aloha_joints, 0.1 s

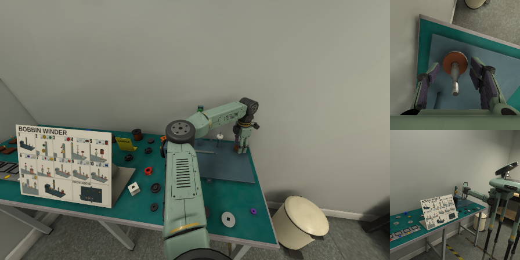R joints -23 99 91 74 80 89 24, 823 -161 48, 1 -4 -100, -96 -27 0, 67. Torso joints 609. Base. Camera 243 12 554, 80 11 -58, 14 -99 0
[-0.398, 1.725, 1.596, 1.288, 1.399, 1.558, 0.412, 0.56, 0.609, 0.000, 0.000, 0.000]

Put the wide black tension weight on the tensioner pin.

[-0.392, 1.766, 1.568, 1.264, 1.368, 1.600, 0.422, 0.56, 0.609, 0.000, 0.000, 0.000]
